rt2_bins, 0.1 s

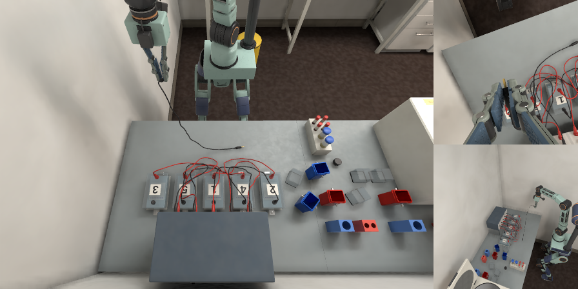R 391 -218 413, 6 -3 -100, 7 100 -2, 10. Base. Camera 880 -35 889, -44 0 -90, 0 100 0

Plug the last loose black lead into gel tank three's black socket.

0 128 128 128 128 128 128 255 126 120 128
